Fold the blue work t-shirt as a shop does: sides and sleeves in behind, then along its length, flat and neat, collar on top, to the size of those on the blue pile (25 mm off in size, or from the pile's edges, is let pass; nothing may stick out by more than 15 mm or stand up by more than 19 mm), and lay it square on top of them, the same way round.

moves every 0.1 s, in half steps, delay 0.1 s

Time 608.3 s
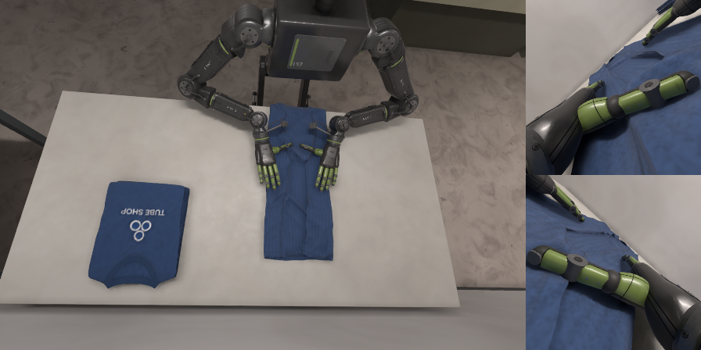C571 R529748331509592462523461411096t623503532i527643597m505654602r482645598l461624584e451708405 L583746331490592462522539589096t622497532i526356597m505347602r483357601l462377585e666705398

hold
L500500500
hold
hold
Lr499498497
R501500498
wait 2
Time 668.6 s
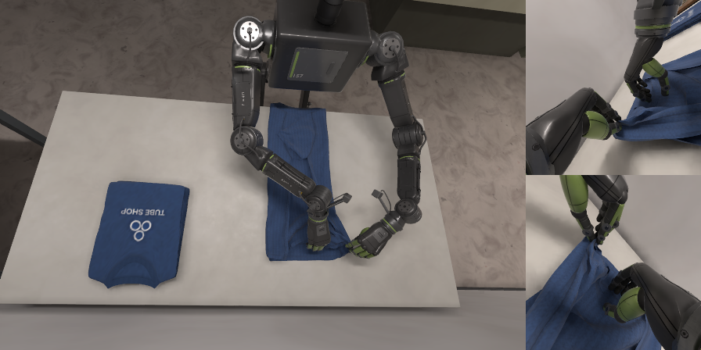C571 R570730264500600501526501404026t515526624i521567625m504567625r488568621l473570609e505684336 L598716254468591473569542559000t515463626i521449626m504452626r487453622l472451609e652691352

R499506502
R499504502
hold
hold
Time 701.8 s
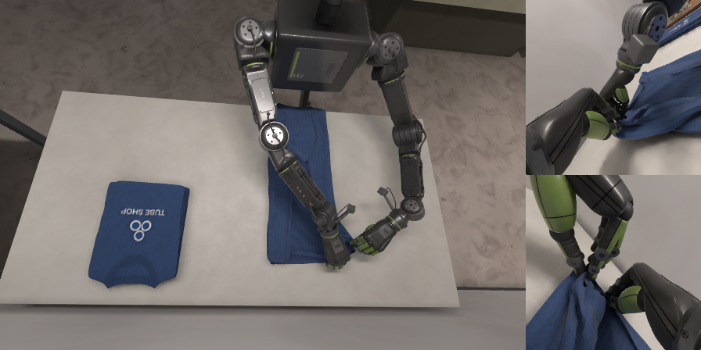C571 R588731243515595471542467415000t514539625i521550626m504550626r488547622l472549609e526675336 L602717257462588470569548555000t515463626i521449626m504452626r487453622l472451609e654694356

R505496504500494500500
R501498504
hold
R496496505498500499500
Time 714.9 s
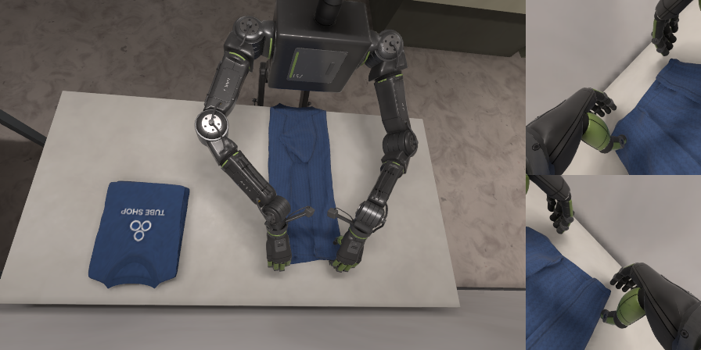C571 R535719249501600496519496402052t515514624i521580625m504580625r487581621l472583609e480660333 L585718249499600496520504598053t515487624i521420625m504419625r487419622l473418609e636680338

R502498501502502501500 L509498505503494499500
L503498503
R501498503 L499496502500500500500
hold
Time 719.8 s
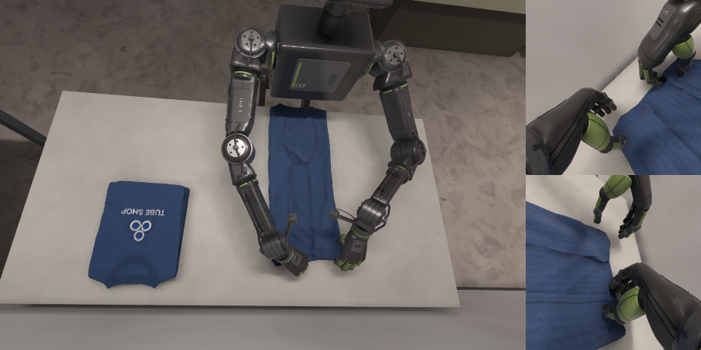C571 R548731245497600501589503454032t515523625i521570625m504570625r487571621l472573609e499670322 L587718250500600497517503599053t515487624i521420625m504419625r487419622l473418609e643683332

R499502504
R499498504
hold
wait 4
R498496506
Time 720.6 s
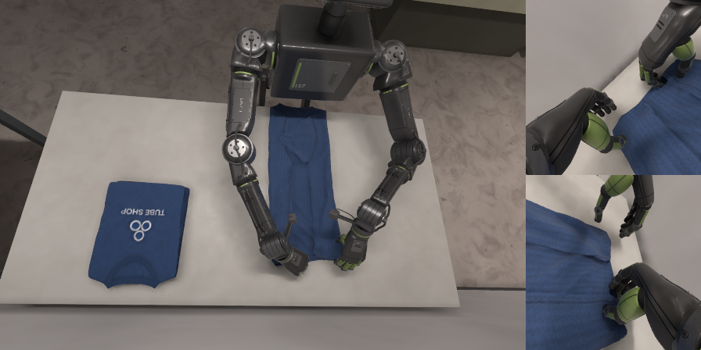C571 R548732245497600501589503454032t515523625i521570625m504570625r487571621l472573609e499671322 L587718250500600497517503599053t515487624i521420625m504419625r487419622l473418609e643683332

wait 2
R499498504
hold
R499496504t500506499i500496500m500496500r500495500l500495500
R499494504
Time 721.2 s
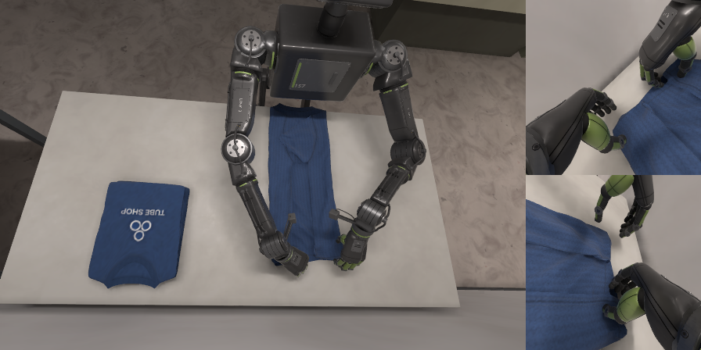C571 R548732245497600501589503454031t515524625i521570625m504570625r487571621l472573609e498671322 L587718250500600497517503599053t515487624i521420625m504419625r487419622l473418609e643683332

R499492504t500505500i500496500m500496500r500495500l500495500
R499494504t500503500i500496500m500495500r500495500l500495500
R496496505t500503500i500496500r500495500l500495500
R494498506t500503500i500496500m500495500r500495500l501495500
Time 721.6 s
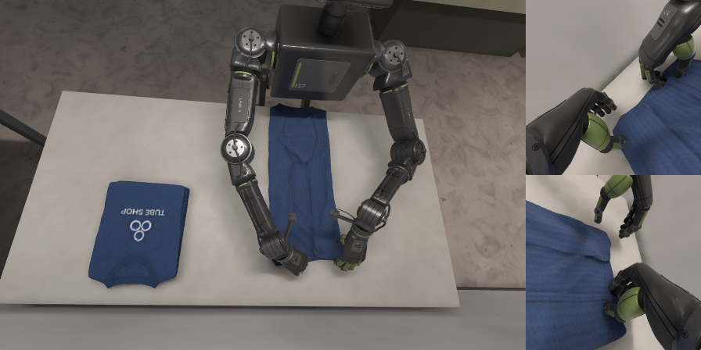C571 R548731245497600501589503454020t515530624i521564625m504564625r487564622l472566609e497670322 L587718250500600497517503599053t515487624i521420625m504419625r487419622l473418609e643683332

R494498506t500503500i500496500m500495500r500495500l501495500
R494498506t500503500i500496500m500495500r500495500l500496500
R494498506t500504500i500496500m500495500r500495500l500496500
R494498506i500496500m500495500r500495500l500496500
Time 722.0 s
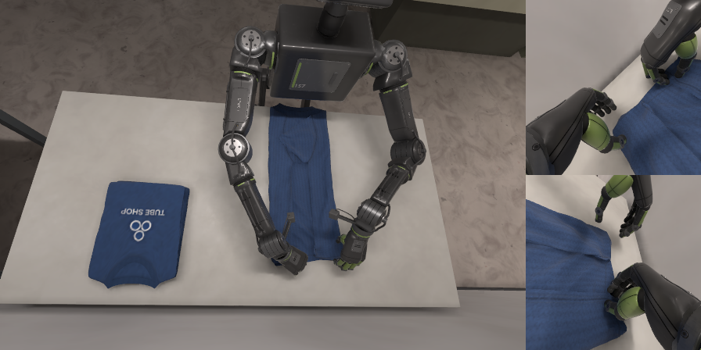C571 R546731246497600501589503454010t515533624i521560625m504558625r487557622l472560609e495671322 L587718250500600497517503599053t515487624i521420625m504419625r487419622l473418609e643683332

R494496506t500504500i500496500m500495500r500495500l500496500
R494496506t500504500i500495500m500495500r500495500l500496500
R494498506t500504500i500495500m500495500r500495500l500496500
R495498507499500497500t500504500i500495500m500495500r500495500l500495500e491496501
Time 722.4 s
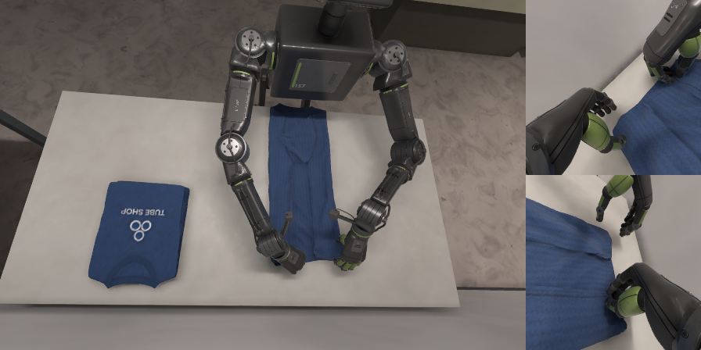C571 R545731247497600501589503454001t515538624i521554625m504552626r487551622l472555609e493671322 L587718250500600497517503599053t515487624i521420625m504419625r487419622l473418609e643683332

R496498505t500505500i500495500m500495500l500495500
Rt500505500i500495499
Rt500507500i500495499
Rt500508499
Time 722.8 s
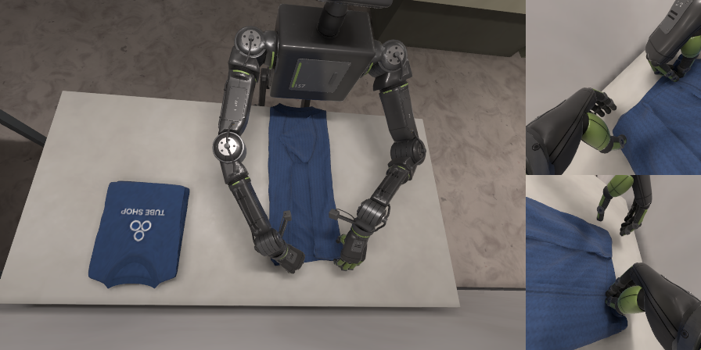C571 R545731247498600501589502454000t515539626i521549625m503549627r487547622l472549609e492670322 L587718250500600497517503599053t515487624i521420625m504419625r487419622l473418609e643683332

Rt500506498m501496498
Rt500512496i499493497m501495497
Rt500514495i498492497m501494497
hold
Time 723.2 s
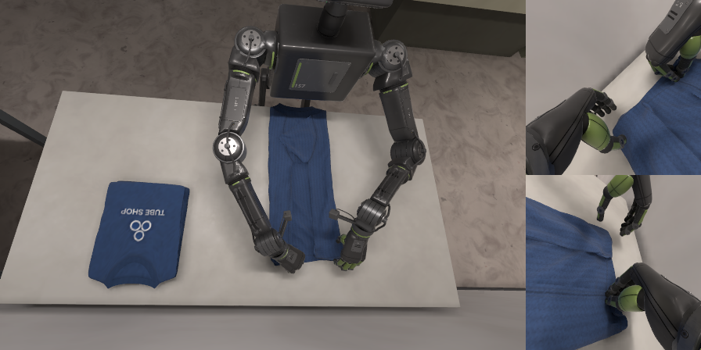C571 R545731247498600501589502454000t515540626i522549625m504550627r487547622l472549609e492670322 L587718250500600497517503599053t515487624i521420625m504419625r487419622l473418609e643683332

hold
R501494504
R501490504
R501488503
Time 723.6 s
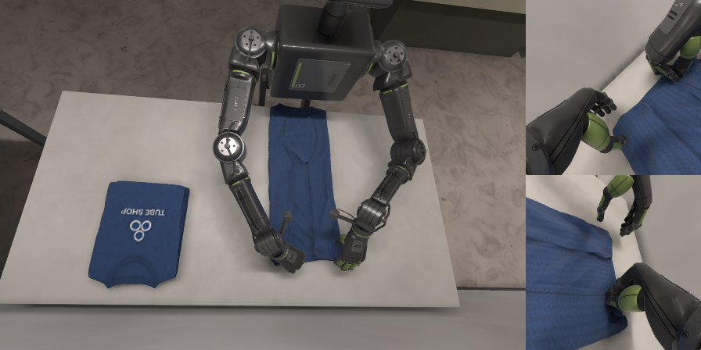C571 R545731247498600501589502454000t515540626i521549625m504550627r487547622l472549609e492670322 L587718250500600497517503599053t515487624i521420625m504419625r487419622l473418609e643683332

R501490503499500497500
R503492503
R503494503
R508494503
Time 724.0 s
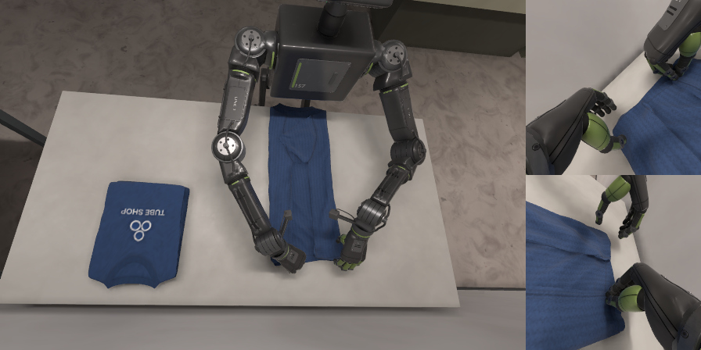C571 R546729247499600500589501454000t515540626i521550625m504550627r487547622l472549609e491670322 L587718250500600497517503599053t515487624i521420625m504419625r487419622l473418609e643683332

R510496501
R514498503
R516500503
R516500503
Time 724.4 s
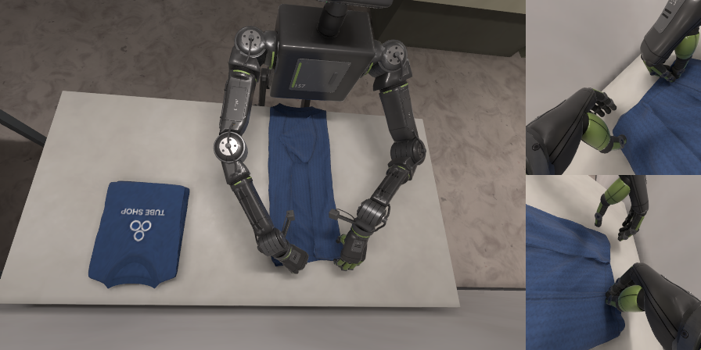C571 R548729247499600500589501454000t515540626i521550625m504550627r487547622l472549609e494670322 L587718250500600497517503599053t515487624i521420625m504419625r487419622l473418609e643683332

R512500502
R508498503
hold
hold
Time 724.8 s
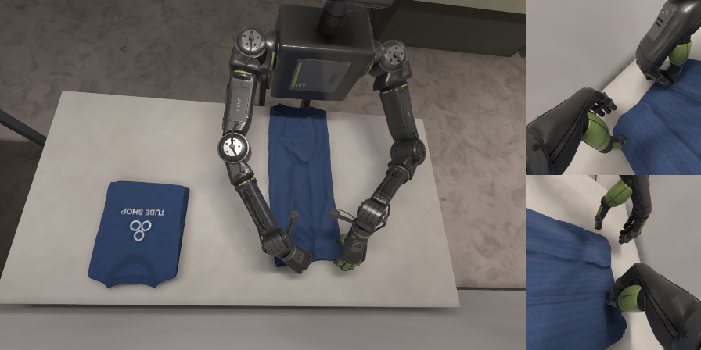C571 R551729247499600500589501454000t515540626i521550625m504550627r487547622l472549609e496670322 L587718250500600497517503599053t515487624i521420625m504419625r487419622l473418609e643683332

hold
R501498503
R508498503
R511498504
R509500503
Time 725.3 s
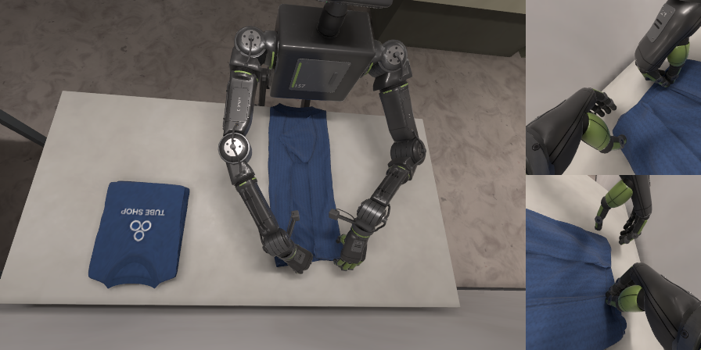C571 R552730247499600500589501454000t515540626i521549625m504550627r487547622l472549609e497670322 L587718250500600497517503599053t515487624i521420625m504419625r487419622l473418609e643683332

R509500503499500497500
R509500503
R505502504499500497500
R505502504497500497500
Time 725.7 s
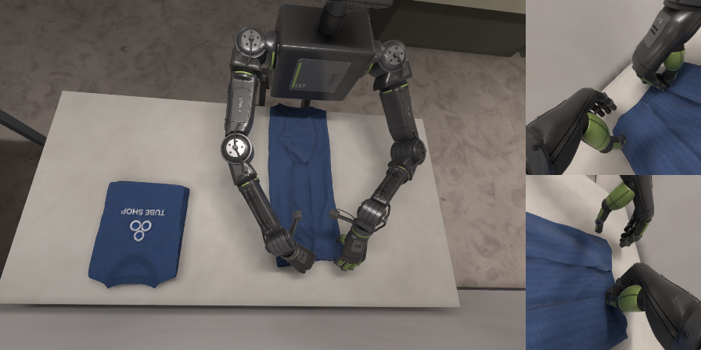C571 R554730247501600500589499454000t515540626i521549625m504550627r487547622l472549609e498671322 L587718250500600497517503599053t515487624i521420625m504419625r487419622l473418609e643683332

R503500503497500497500
R501500503499500497500
hold
R501498504
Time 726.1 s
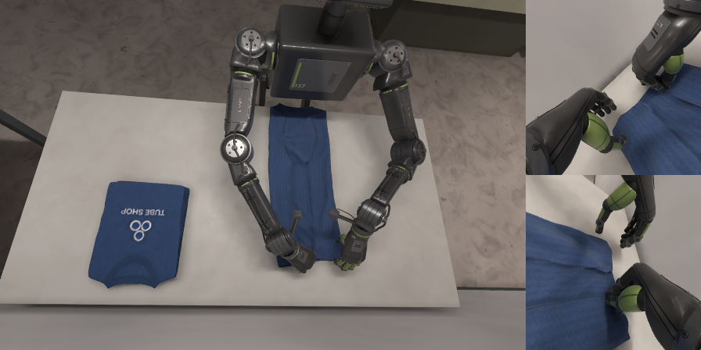C571 R555731247503600499589497454000t515540626i521549625m504550627r487547622l472549609e498671322 L587718250500600497517503599053t515487624i521420625m504419625r487419622l473418609e643683332

hold
hold
R501498503t501513496m500495497
R504498501499500497500t500504498i501502500m500503499r499508501l498507502
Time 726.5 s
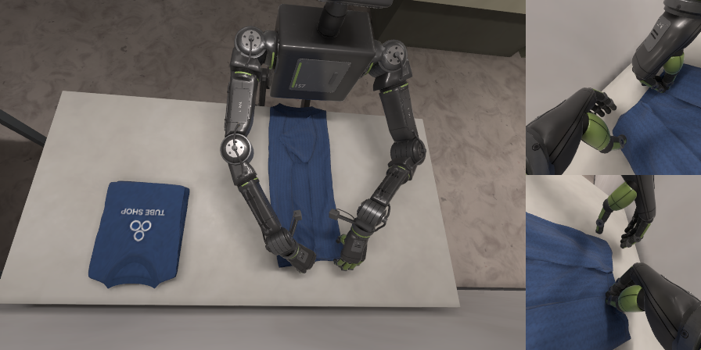C571 R555731247503600499589497454000t515540626i521549625m504550627r487547622l472549609e498672322 L587718250500600497517503599053t515487624i521420625m504419625r487419622l473418609e643683332

Rt500486500i501520503m500521502r498522502l497519502
R502498501t500477500i501527501m501525500r499530501l500531500
R502496501t500476500i499522500m501523499r501520500l502524499
R504496501498500499500t500483499i499514498m500513497r502508498 L502498501
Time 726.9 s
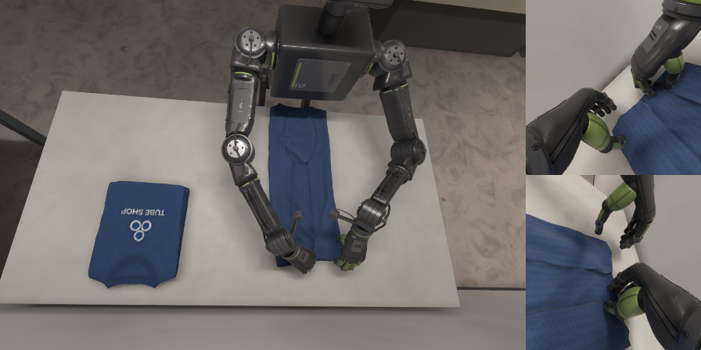C571 R556731246504600498589496454037t515522626i521574627m504574627r486575623l471577610e499672322 L587718250500600497517503599053t515487624i521420625m504419625r487419622l473418609e643683332

R504496501t500490498r501506498l502505499
R504496501t500496499
R504492501m500501500
R504488501
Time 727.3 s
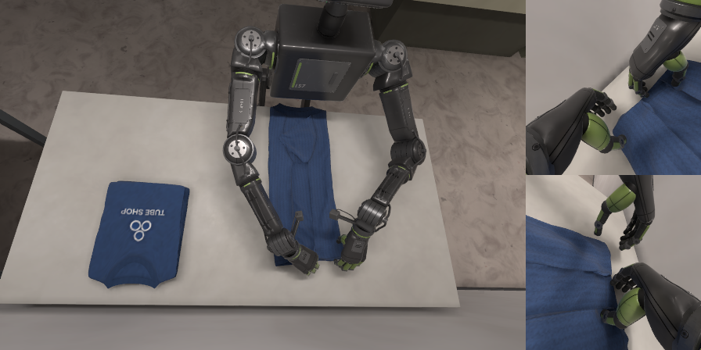C571 R557731246504600498589495454052t515513624i521580626m504580625r487580621l473582609e500672322 L587718249500600497517503599053t515487624i521420625m504419625r487419622l473418609e643683332

R502484501501504498500
R497480501501508498500
R491478501500516500500 L499498502502500501500
R487476502499522502500 L502500501
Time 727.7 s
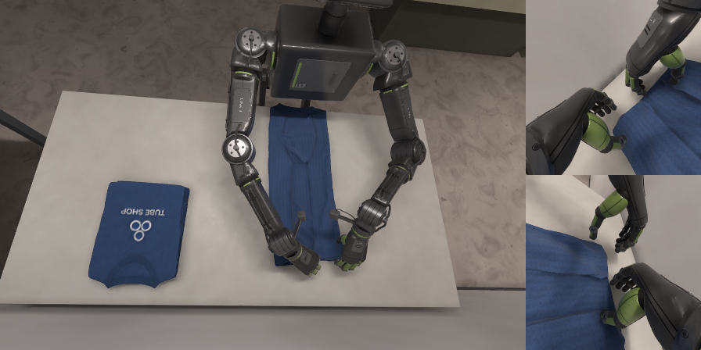C571 R557727245504600498585495448052t515513624i521580626m504580625r487581621l473582609e497670322 L587718249499600497517503599053t515487624i521420625m504419625r487419622l473418609e643683332

R482476504499526502500 L503500499503500499500
R479478505502526501500e466474501 L505500498503500499500
R479482505502526501500 L505500498503500499500
R479488505502528501500 L504502499503500499500
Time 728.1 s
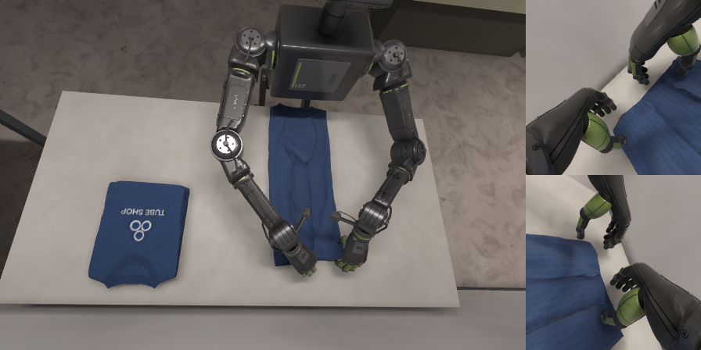C571 R552723245503600498573496432052t515513624i521580626m504580625r487581621l473582609e489665322 L588718249500600499517501599053t515487624i521420625m504419625r487419622l473418609e643682331

R478492503502530501500 L502502501
R478492501502530501500 L503500499502500501500
R478494503504530501500 L503500499
R478496503504530501500 L502500501502500501500
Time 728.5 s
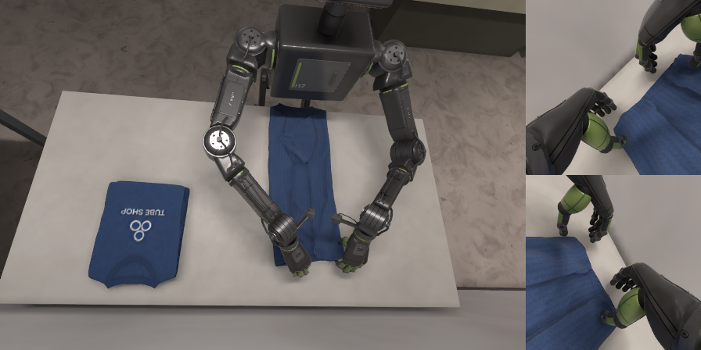C571 R548722246501600499556499417052t515513624i521580626m504580625r487581621l473582609e484661322 L589719248500600501517499599053t515487624i521420625m504419625r487419622l473418609e642682331

R478496503504530501500 L501500503
R478496503504528501500 L502500501501500498500
R478496503504526501500 L502500501501500498500
R478496503502524501500 L502500501
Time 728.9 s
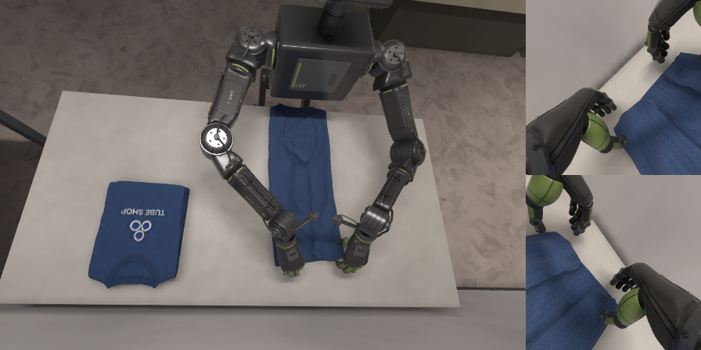C571 R543722246500600502537501407052t515513624i521580626m504580625r487581621l473582609e482659323 L590720248501600502517498599053t515487624i521420625m504419625r487419622l473418609e642682331

R480498503501522503500 L502500501502500501500
R480498502501520503500e500490500
R482498502502518501500
R485496501502516501500 L500498500
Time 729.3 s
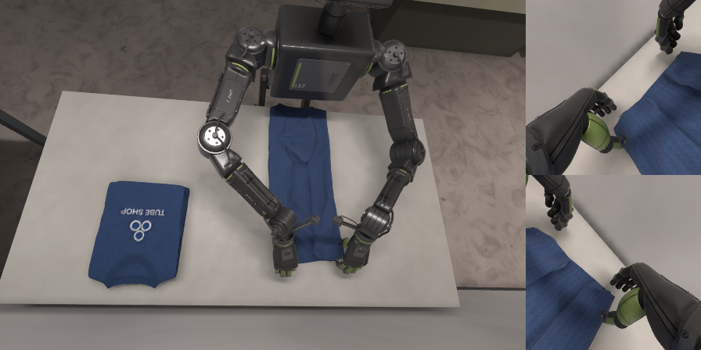C571 R538722246500600503522503402052t515513624i521580626m504580625r487581621l473582609e481657323 L590720248500600503517497599053t515487624i521420625m504419625r487419622l473418609e642682331

R491496501502510501500
hold
hold
hold
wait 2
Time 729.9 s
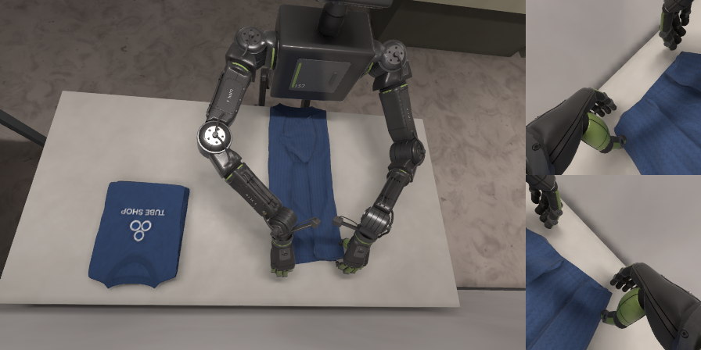C571 R537721246499600504518504402052t515513624i521580626m504580625r487581621l473582609e481657323 L590720247500600503517497599053t515487624i521420625m504419625r487419622l473418609e642682330

R501500503
hold
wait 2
R503502499 L500502500503500499500
R505508493500498500500 L501508496503498499500
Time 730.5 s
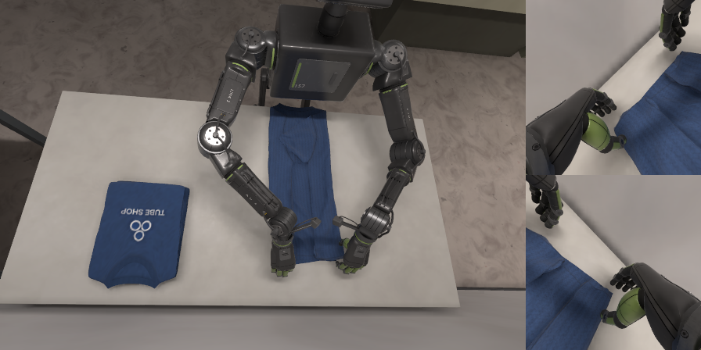C571 R537722245499600504518504402052t515513624i521580626m504580625r487581621l473582609e482657323 L590720247501600503517497599053t515487624i521420625m504419625r487419622l473418609e641682330

R508512490502498501500 L500512494
R508514490502498501500 L501514492502496501500
R508516490502498501500 L501516492
R507516492502498501500 L500514494503496499500
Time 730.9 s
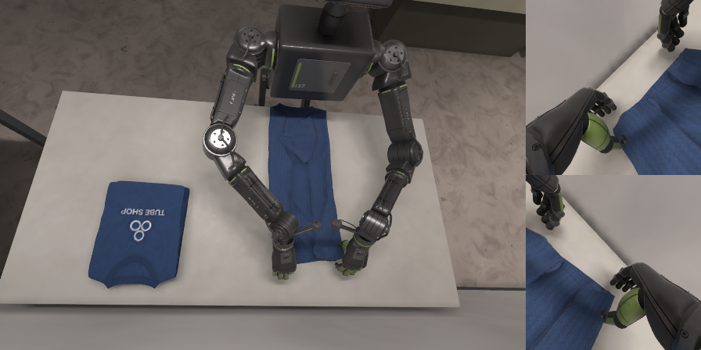C571 R539725243499600505519505402052t515513624i521580626m504580625r487581621l473582609e487660322 L590724245501600505515495599053t515487624i521420625m504419625r487419622l473418609e639682330

R506514494502498501500 L501516496503496499500
R503514497502496501500 L499514497502496501500
R500514500 L498514499
R500514500500500500500 L499512502
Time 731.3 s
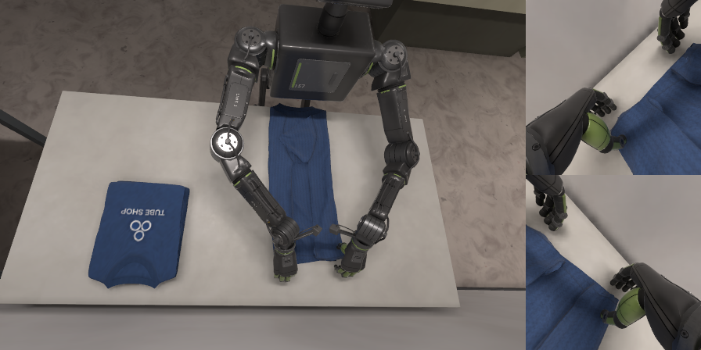C571 R540729241498600507521507403052t515513624i521580626m504580625r487581621l473582609e490663321 L590727244500600507512493599053t515487624i521420625m504419625r487419622l473418609e636683329

R501512503 L501512503501500498500
R499510502502500501500 L501510503
R499508502 L499508502502500501500
R499506504 L499506504
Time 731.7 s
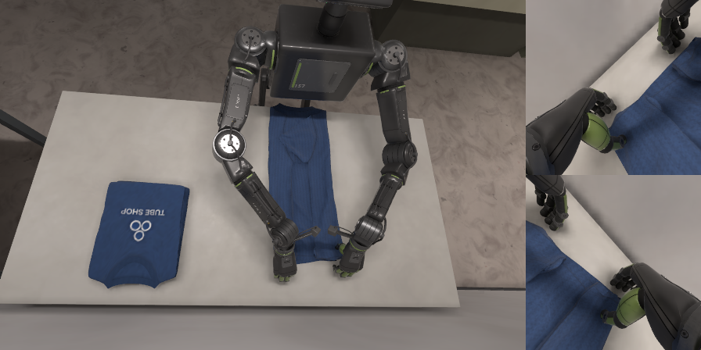C571 R540732241498600508521508403052t515513624i521580626m504580625r487581621l473582609e492664321 L590730244501600508512492599053t515487624i521420625m504419625r487419622l473418609e635684329

L499504504
hold
R499502502
hold
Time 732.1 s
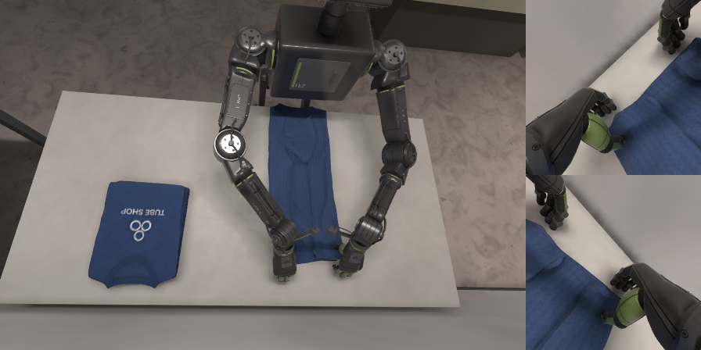C571 R540732241498600508521508403052t515513624i521580626m504580625r487581621l473582609e492664321 L590730244500600507512493599052t515487624i521420625m504419625r487419622l473418609e635684329

Rt500502500i501499499m500499500r500499500 Lt500499500i500501500m500501500r500501500
R498502506t500506500i500495500m500495500r500495500l500496500 L500502506503500499500t500495500i500505500m500504500r500505500l500504500
R499502508502500501500i500495500 L499502508
R499500510504500501500t500505500i500495500m500495500r500495500l500496500 L501502509503500499500t500495500m500504500r500505500l500504500
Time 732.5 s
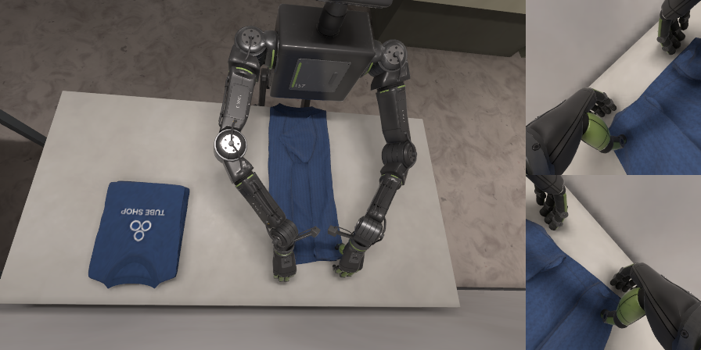C571 R540732241498600508521508403045t515517624i521577625m504576625r487577621l473579609e492664321 L590730244501600508512492599046t515484624i521423625m504423625r487423622l473421609e635684329

R497500509t500504500i500495500m500495500r500495500l500496500 L500500511504500499500t500496500i500504500m500504500r500505500l500504500
R497500509t500504500i500495500m500495500r500495500l500496500 L500500511t500496500i500505500m500504500r500505500l500504500
R497500509502500501500i500496500m500495500r500495500l500496500 L501500509503500499500t500496500m500504500r500505500l500504500
R497500509504500501500t500503500i500495500m500495500r500496500l500496500 L503500510503500499500t500496500i500504500m499504500r500505500l500504500
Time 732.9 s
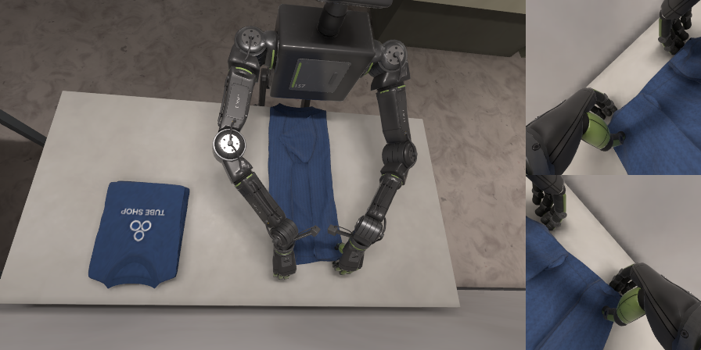C571 R540732243498600509521509403036t515521624i521573625m504571625r487572621l473575609e491664321 L590730245501600509512491599038t515480624i521427625m505427625r487428622l473425609e636684329

R497500509t500503500i500495500m500495500r500495500l500496500 L503500510503500499500t499496500i500504500m499504500r500505500l500504500
R497500509504500501500t500504500i500495500m500495500r500496500l500495500 L501500509504500499500t499496500i500504500m500504500r500505500l500504500
R497500509t500504500i500495500m500495500r500496500l500495500 L501500509t500496500i500504500m500504500r500505500l500505500
R499500510t500504500i500495500m500495500r500496500l500495500 L501500509503500499500t500496500i500504500m500504500r500505500l500505500
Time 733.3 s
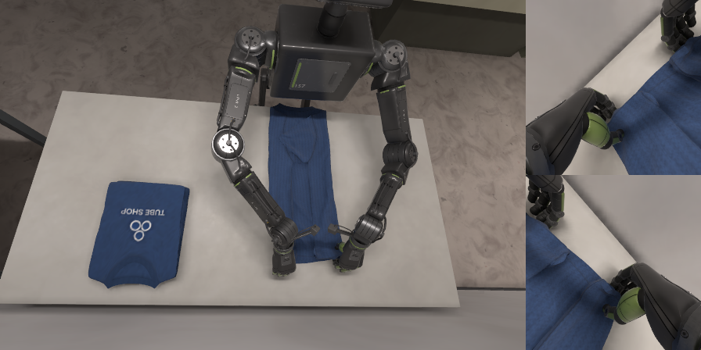C571 R540732244497599511521512403026t515525624i521567625m504565625r487566621l472570609e490664321 L591730247501599511512489599029t515475624i521431625m504432625r487434622l472430609e636684330

R499500510502500501500t500504500i500495500m500495500r500496500l500495500 L501500509503500499500t500496500i500504500m500504500r500505500l500505500
R499502510504500501500t500504500i500495500m500495500r500495500l500494500 L500502511t500496500i500504500m500504500r500505500l500506500
R497502509t500504500i500495500m500495500r500495500l500494500 L500502511t500495500i500504500m500504500r500505500l500506500
R497502509t500504500i500495500m500495500r500495500l500494500 L501502509503500499500i500504500m500504500r500506500l500506500
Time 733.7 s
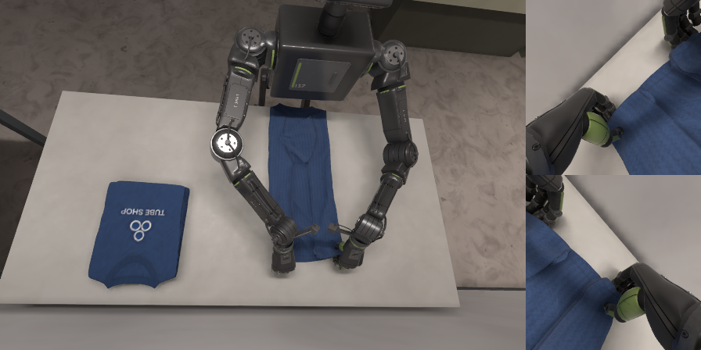C571 R539733245497599513521513403016t515529624i521561625m504559625r487561621l472563609e489664322 L591731248501599512512488599020t515471624i521436625m504437625r487441622l472437610e637684330

R497502509t500504500i500495500m500495500r500495500l500494500 L501502509t500495500i500504500m500504500r500506500l500506500
Rt500504500i500495500m500494500r500495500l500494500 L499502508t500495500i500504500m500504500r500506500l500506500
R498502506t500504500i500495500m500494500r500495500l500494500 Lt500495500i500505500m500504500r500506500l500506500
Rt500505500i500494500m500494499r500495500l501494500 Lt500494500i500505500m500505500r500506500l501506500
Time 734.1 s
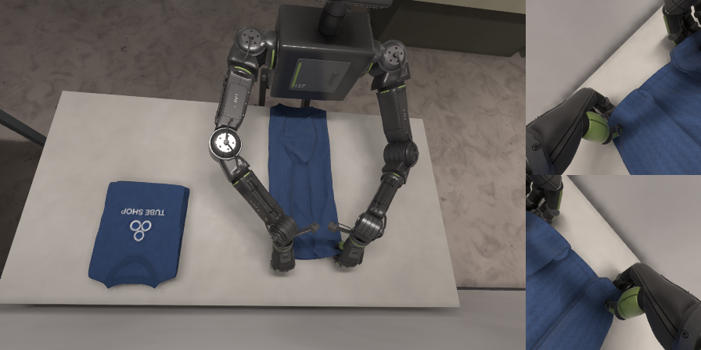C571 R539733246497599513521513403006t515533624i521556626m504553626r487554622l472555610e488664322 L591731249502599513512487598010t515466625i521440625m504442625r487448622l472445610e638684330

Rt500506500i500494499m500494499r500495500l501495500 Lt500494500i500505500m500505500l501505500
R499502504t500502500i500492498r500495500 Lt500493499i500506500m500505500
Rt501509498m501495498 Lt500495499i500507500m500506500
Rt501518494i499490496m501493496 Lt500496499i500508499m500507499
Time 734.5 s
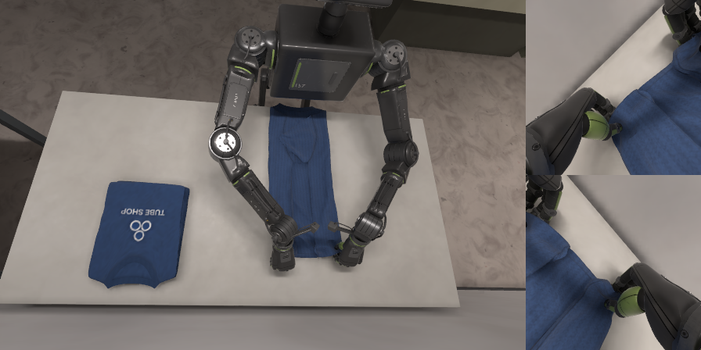C571 R539732247497599513521513403003t515533626i521552626m503551627r487548622l473549610e488664322 L591730249502599513512487598004t515464626i521443627m504446626r487453622l473451610e638684330

Rt502526491i498487495m501491496 Li500509498m500507499
Lt500488497m501504498
Lt501479493i499510496m501505496
Rt503525491i499486495m501490495 Lt502472490i498514495m501507496
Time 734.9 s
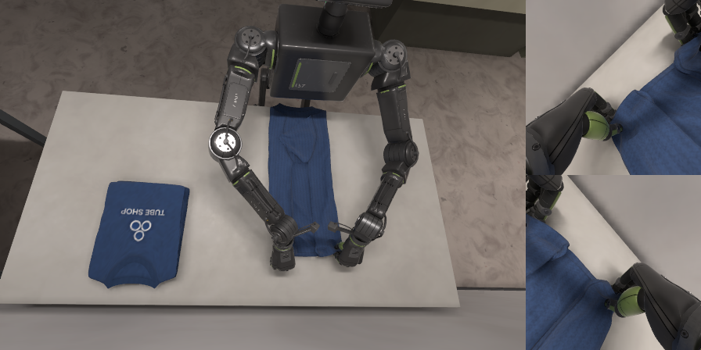C571 R539732247497599513521514403002t515534625i520551626m503551627r487547622l473549610e488664322 L591731249502599513512487598002t515465626i521447626m504448627r487453622l473451610e638684330

Lt502472490m501508496
hold
Rm503491495
hold
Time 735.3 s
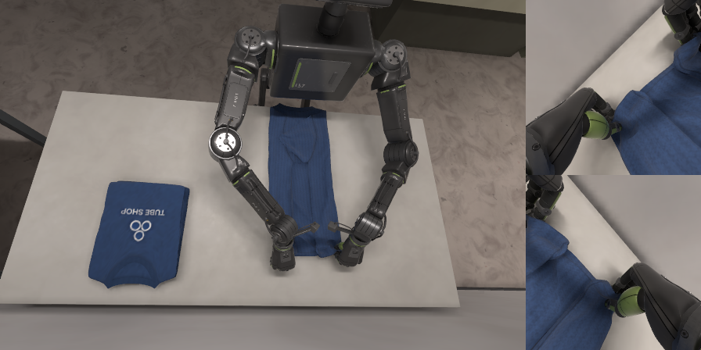C571 R539732247497599513521514403001t514534625i520551626m502550627r487547622l473549610e488664322 L591731250502599513512486598001t515463626i520447626m504447627r487453622l473451610e638684330

R497500501 L501500503i500515494
R499498504498502499500e498494499 L499496502497500501500
R499492504496502499500 L500490500496502501500
R499484504494500498500 L500484500494502500500
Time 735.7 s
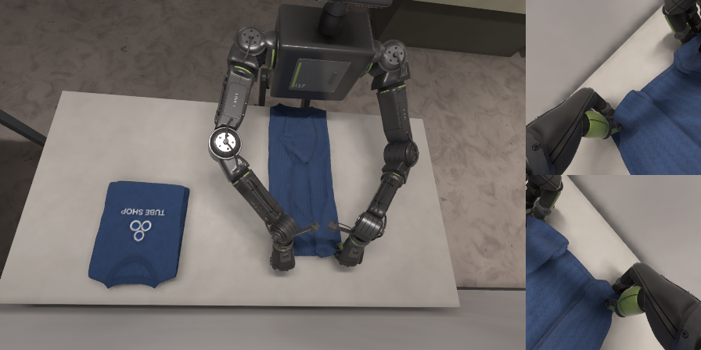C571 R539732247497599512521513403001t515535625i520551626m504551627r487547622l473549610e487662322 L591730249501599513512487598001t515463626i521447626m504447627r487453622l473451610e638684331

R499476504492500497500 L499476502491500501500i499515494
R499470504492502499500 L499470504491500501500
R499464504490502499500 L499466504491502501500
R500462506491502497500 L501462504491502501500
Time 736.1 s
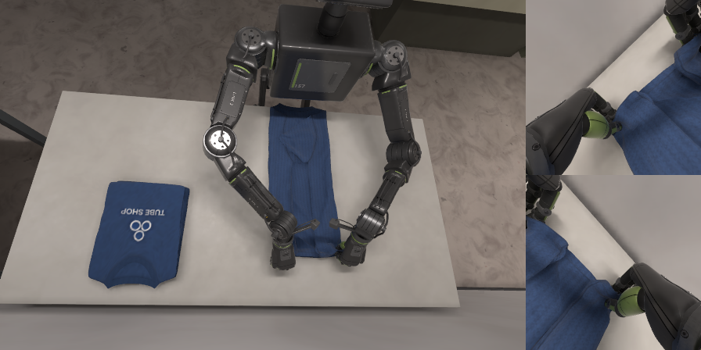C571 R539727247498600507520507402001t515535625i520551626m504551627r487547622l473549610e483660322 L591725249501600507513493599001t515463626i521447626m504447627r487453622l473451610e641684331

R497456508489500496500 L500458506489502502500e520488503
R498452512488500498500 L499452510487502502500
R497448516488500498500 L499448515487502502500
R497446520488500498500e474472508 L497446516489502502500
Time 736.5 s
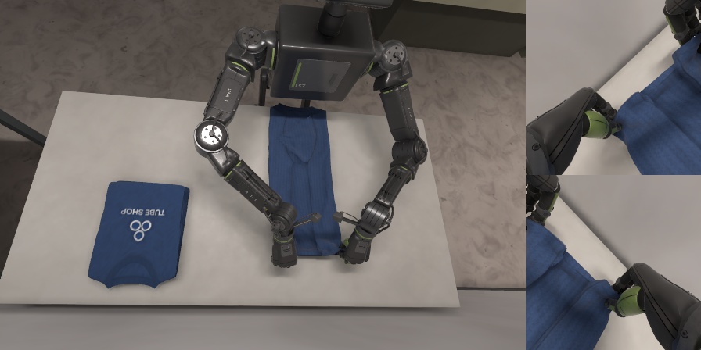C571 R539718248500600498519498402001t515535625i520551626m504551627r487547622l473549610e477655324 L591716250500600498514502599001t515463626i521447626m504447627r487453622l473451610e646682333

R498450518488500498500 L497450514489500502500
R498456516491500497500 L498454512491500501500
R498470512 L499470510496500501500
R500486506498500499500
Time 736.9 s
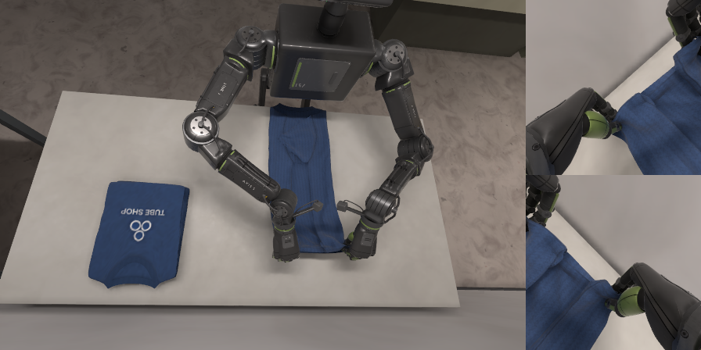C571 R538708251502599490519490402001t515535625i520551626m504551627r487547622l473549610e472651326 L590706253499600490515510598001t515463626i521447627m504447627r487453622l473451610e649680334

hold
hold
hold
R499484510498500499500 L499484510498502499500
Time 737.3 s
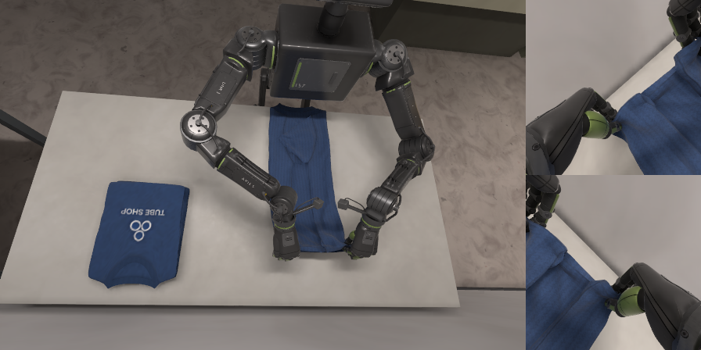C571 R538707251502599490519490402001t515535625i520551626m504551627r487547622l473549610e472651326 L590706253498599490515510598001t515463626i521447627m504447627r487453622l473451610e649680334

R498470518 L500468519496502501500
R498460525496500501500 L501458526494500500500
R498456531494500500500 L500456530494500500500
R496454535494502498500e481476510 L497454533495502502500
